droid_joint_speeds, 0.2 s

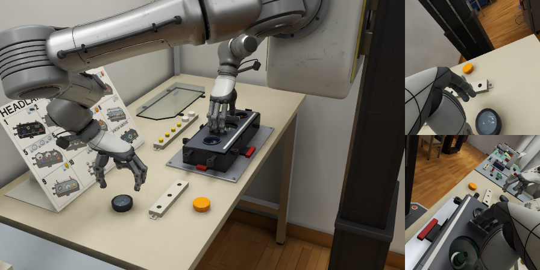R joints 31 76 -76 131 76 -34 -36, 347 -248 87, -8 0 -100, 0 100 0, 104, tips 9 -11 132, 25 116 133, 7 116 133, -11 115 131. L joints 66 46 -94 98 114 -64 -103, 471 172 71, 0 0 -100, 90 44 0, 72, tips 11 -7 134, 26 -95 136, 7 -95 135, -11 -43 72. Torso joints 891. Base. Camera -113 905 694, 38 -80 -47, -90 -43 -1

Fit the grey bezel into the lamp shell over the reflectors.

[-0.07, 0.00, 0.00, 0.01, -0.17, 0.06, 0.04, 0.08, 0.000, 0.000, 0.000, 0.000, 0.000, 0.000, 0.000, 0.000, 0.000, 0.000, 0.000, 0.000, 0.00, 0.00, 0.00, 0.00, 0.00, 0.00, 0.00, 0.31, 0.000, 0.000, 0.000, 0.000, 0.000, 0.000, 0.000, 0.000, 0.000, 0.000, 0.000, 0.000, 0.000, 0.000, 0.000, 0.00]
